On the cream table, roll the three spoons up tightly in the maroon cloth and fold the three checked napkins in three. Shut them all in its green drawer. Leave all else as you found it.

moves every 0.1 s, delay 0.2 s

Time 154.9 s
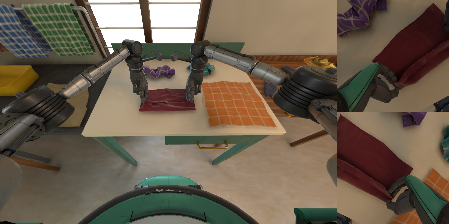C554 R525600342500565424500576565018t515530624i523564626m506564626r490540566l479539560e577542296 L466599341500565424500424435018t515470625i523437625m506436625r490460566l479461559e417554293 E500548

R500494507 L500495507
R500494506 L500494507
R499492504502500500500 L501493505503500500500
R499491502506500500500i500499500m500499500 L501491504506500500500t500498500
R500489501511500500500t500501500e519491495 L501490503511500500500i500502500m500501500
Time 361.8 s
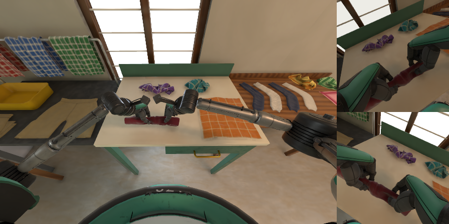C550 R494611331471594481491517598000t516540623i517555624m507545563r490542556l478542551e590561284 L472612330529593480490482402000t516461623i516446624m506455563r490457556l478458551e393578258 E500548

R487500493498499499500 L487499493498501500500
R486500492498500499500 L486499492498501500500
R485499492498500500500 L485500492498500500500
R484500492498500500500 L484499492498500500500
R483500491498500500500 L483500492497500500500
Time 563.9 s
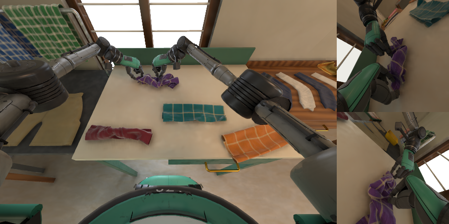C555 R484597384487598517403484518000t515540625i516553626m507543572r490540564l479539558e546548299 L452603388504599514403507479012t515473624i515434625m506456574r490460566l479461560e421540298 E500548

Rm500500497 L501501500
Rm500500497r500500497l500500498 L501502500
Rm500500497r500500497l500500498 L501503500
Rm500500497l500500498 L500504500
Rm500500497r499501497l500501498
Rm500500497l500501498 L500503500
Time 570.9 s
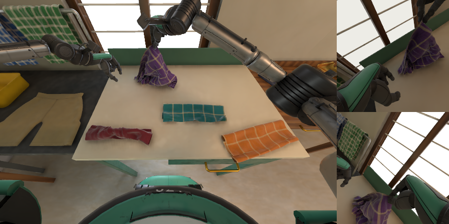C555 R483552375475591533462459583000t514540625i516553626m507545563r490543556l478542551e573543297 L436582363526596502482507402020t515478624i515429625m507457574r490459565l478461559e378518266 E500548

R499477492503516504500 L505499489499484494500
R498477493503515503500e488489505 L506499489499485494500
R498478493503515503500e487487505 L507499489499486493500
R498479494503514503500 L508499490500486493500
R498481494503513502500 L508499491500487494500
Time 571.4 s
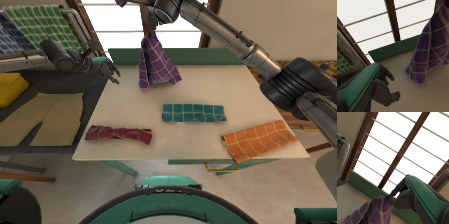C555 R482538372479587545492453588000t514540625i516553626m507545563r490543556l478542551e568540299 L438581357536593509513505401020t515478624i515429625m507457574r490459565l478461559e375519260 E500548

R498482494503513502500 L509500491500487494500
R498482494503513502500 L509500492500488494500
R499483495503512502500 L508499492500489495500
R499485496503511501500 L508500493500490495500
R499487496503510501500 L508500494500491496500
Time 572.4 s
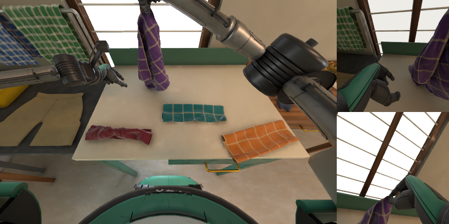C555 R481522368493581558529446579000t514540625i516553626m507545563r490543556l478542551e553531302 L445580351546585526549500413020t515478624i515429625m507457574r490459565l478461559e374522259 E500548

hold
hold
hold
hold
hold
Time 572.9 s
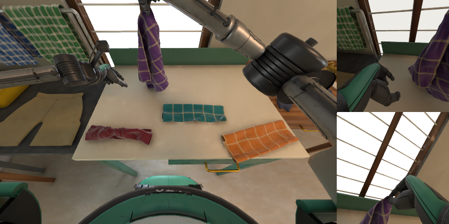C555 R481522368494581558529446579000t514540625i516553626m507545563r490543556l478542551e553531302 L446580351546585526550500413020t515478624i515429625m507457574r490459565l478461559e375522259 E500548

hold
hold
hold
hold
hold
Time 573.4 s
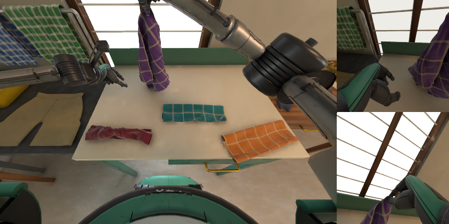C555 R481522368494581558529446579000t514540625i516553626m507545563r490543556l478542551e553531302 L446580351546585526550500413020t515478624i515429625m507457574r490459565l478461559e375522259 E500548

hold
hold
hold
hold
hold
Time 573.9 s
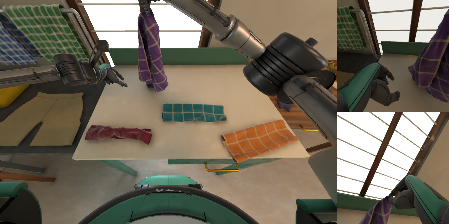C555 R481522368494581558529446579000t514540625i516553626m507545563r490543556l478542551e553531302 L446580351546585526550500413020t515478624i515429625m507457574r490459565l478461559e375522260 E500548

hold
hold
hold
hold
hold
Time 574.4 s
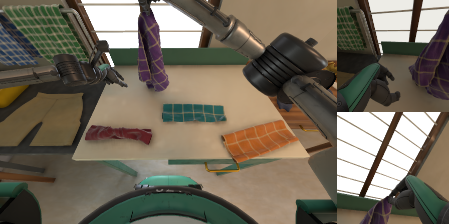C555 R481522368494581558529446579000t514540625i516553626m507545563r490543556l478542551e553531302 L446580351546585526550500413020t515478624i515429625m507457574r490459565l478461559e375522260 E500548

hold
hold
hold
hold
hold
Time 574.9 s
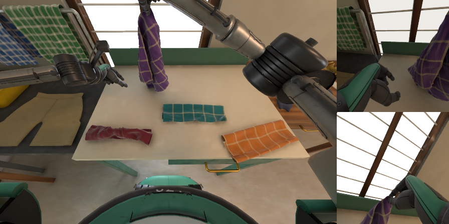C555 R481522368494581558529446579000t514540625i516553626m507545563r490543556l478542551e553531302 L446580351546585526550500413020t515478624i515429625m507457574r490459565l478461559e375522260 E500548

hold
hold
hold
hold
hold
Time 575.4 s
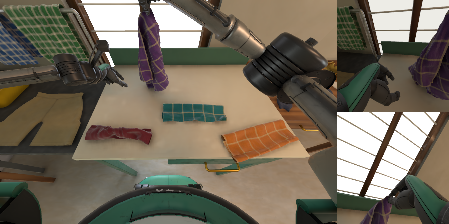C555 R481522368494581558529446579000t514540625i516553626m507545563r490543556l478542551e553531302 L446580351546585526550500413020t515478624i515429625m507457574r490459565l478461559e375522260 E500548

hold
hold
hold
hold
hold
hold
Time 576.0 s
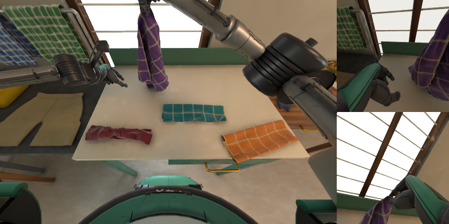C555 R481522368494581558529446579000t514540625i516553626m507545563r490543556l478542551e553531302 L446580351546585526550500413020t515478624i515429625m507457574r490459565l478461559e375522260 E500548

hold
hold
hold
hold
hold
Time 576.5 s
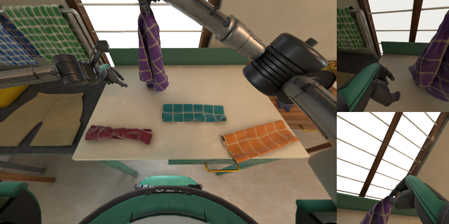C555 R481522368494581558529446579000t514540625i516553626m507545563r490543556l478542551e553531302 L446580351546585526550500413020t515478624i515429625m507457574r490459565l478461559e375522260 E500548

hold
hold
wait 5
R500498499500497499500
R500496498500493498500
R501495498499491497500
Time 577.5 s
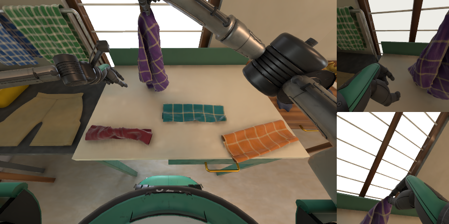C555 R481522368494581558529446579000t514540625i516553626m507545563r490543556l478542551e553531302 L446580351546585526550500413020t515478624i515429625m507457574r490459565l478461559e375522260 E500548

R502494498498490497500
R502494498498488497500e515497499
R501494498498487497500
R501494498499487497500
R501493498499486497500
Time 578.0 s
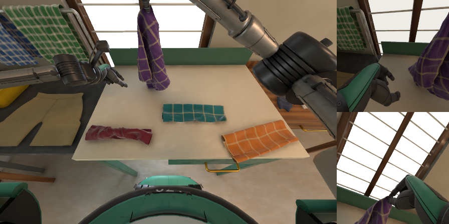C555 R481520367488583554512447584000t514540625i516553626m507545563r490543556l478542551e558530301 L446580351546585526550500413020t515478624i515429625m507457574r490459565l478461559e375522259 E500548

R501494498499486497500
R502493498498485496500
R501494498499484496500
R502494498500484496500
R501496497500484496500
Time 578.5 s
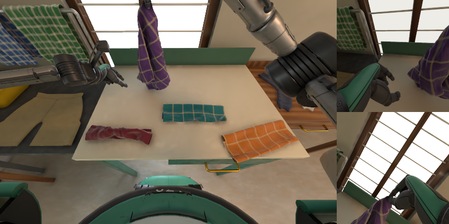C555 R481517366481585549490449585000t514540625i516553626m507545563r490543556l478542551e565530300 L446580351546585526550500413020t515478624i515429625m507457574r490459565l478461559e375522260 E500548

R502495498501483496500
R501496498501482496500
R502497498502483496500
R501499498502483496500
R501499498502482496500
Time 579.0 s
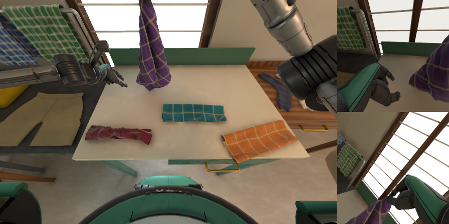C555 R482514364473586543459450576000t514540625i516553626m507545563r490543556l478542551e571531299 L446580351546585526550500413020t515478624i515429625m507457574r490459565l478461559e375522260 E500548

R501499498502482496500e508499498
R501498497502482496500
R501498498503483496500
R501498498503483496500
R501499498503483496500
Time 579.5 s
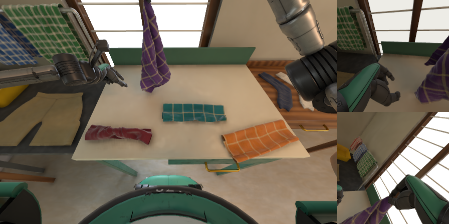C555 R482514363467587537434451557000t513540625i516552626m507545563r490543556l478542551e575531298 L446580350546585526550500413020t515478624i515429625m507457574r490459565l478461559e374522259 E500548

R501499498502483497500
R501499498502484497500
R500500498502485497500
R500499498502485496500
R500499499502486496500
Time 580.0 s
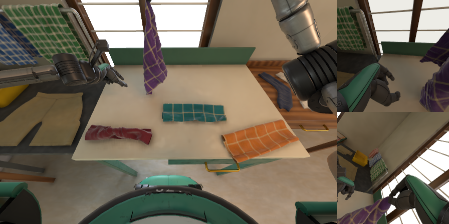C555 R482513362463588531418453534000t513540625i516552626m507545563r490543556l478542551e573531298 L446580350546585526550500413020t515478624i515429625m507457574r490459565l478461559e374522259 E500548

R500499498502487497500
R501500498502488497500
R501500499502488498500
R500500499502489498500
R500500499502490498500
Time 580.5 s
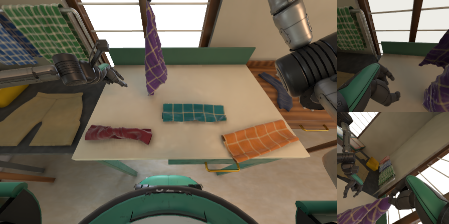C555 R482513361461589525410457512000t513540625i516552626m507545563r490543556l478542551e569530300 L446580350546585526550500413020t515478624i515429625m507457574r490459565l478461559e374522259 E500548

R500499498502491498500
hold
R500499500500498499500
hold
hold
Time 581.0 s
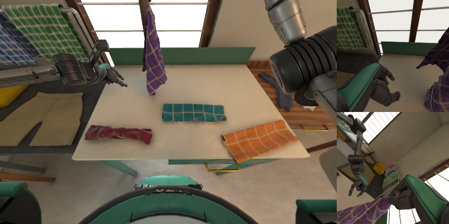C555 R482513360460589522409459498000t513540625i516552626m507545563r490543556l478542551e565528300 L446580350546585526550500413020t515478624i515429625m507457574r490459565l478461559e375522259 E500548

hold
hold
hold
hold
hold
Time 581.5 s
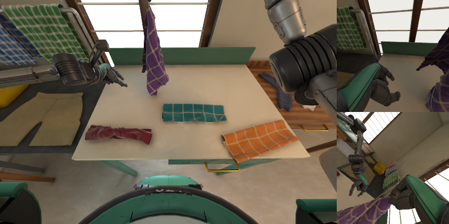C555 R482513360460589522408460497000t513540625i516552626m507545563r490543556l478542551e564528300 L446580350546585526550500413020t515478624i515429625m507457574r490459565l478461559e374522259 E500548

hold
hold
hold
hold
hold
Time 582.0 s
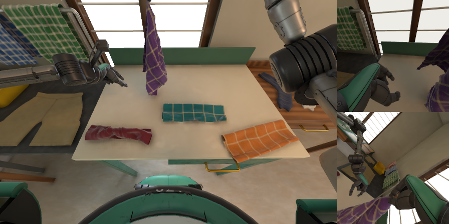C555 R482513360460589522408460498000t513540625i516552626m507545563r490543556l478542551e564528300 L446580350546585526550500413020t515478624i515429625m507457574r490459565l478461559e374522259 E500548

hold
hold
hold
hold
hold
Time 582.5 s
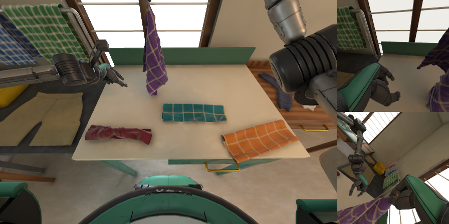C555 R482513360460589522408460498000t513540625i516552626m507545563r490543556l478542551e564528300 L446580350546585526550500413020t515478624i515429625m507457574r490459565l478461559e374522259 E500548

R500500499
hold
hold
hold
hold
hold
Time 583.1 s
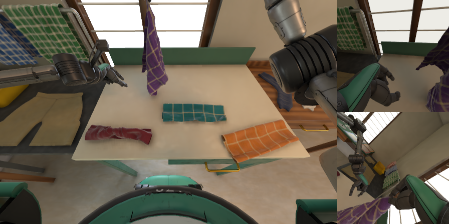C555 R482513360460589522408460497000t513540625i516552626m507545563r490543556l478542551e565528300 L446580350546585526550500413020t515478624i515429625m507457574r490459565l478461559e374522259 E500548

hold
L501496505502504498500i500501500
L502493510504508495500t500499500
L503492514506511493500t500495499i500503499
L504492515507512491500t500499500i500501500
